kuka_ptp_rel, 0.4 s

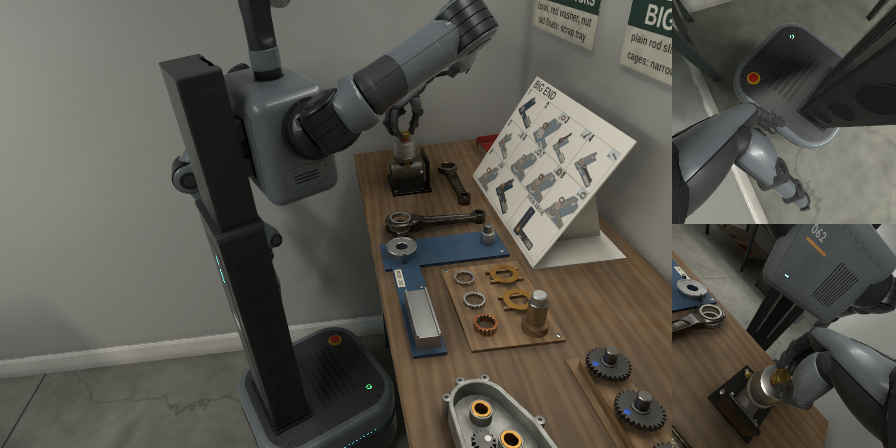R joints 115 46 -114 95 -26 83 56, 392 -14 1021, 0 -1 -100, -99 17 0, 20, tips 15 30 123, 25 66 124, 6 66 124, -14 42 56. L joints -49 17 -18 88 29 -51 -26, -62 237 469, -75 -5 -66, -62 41 67, 96, tips 17 13 122, 29 -106 123, 6 -107 125, -18 -107 121. Torso joints 620. Base. Camera -265 -980 1501, 33 77 -54, 88 -46 -12

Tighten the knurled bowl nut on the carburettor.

R: PTP_REL {A1 4.27, A2 15.13, A3 -6.94, A4 16.42, A5 3.89, A6 -29.09, A7 32.43}
R: GRIP(5.6)
R: SET_thumb({thumb_x 0.9, thumb_y 0.1, thumb_z 0.7})
R: SET_middle({middle_x 0.0, middle_y -0.8, middle_z -0.9})
L: PTP_REL {A1 0.22, A2 0.00, A3 0.00, A4 -0.27, A5 0.13, A6 0.00, A7 -0.06}
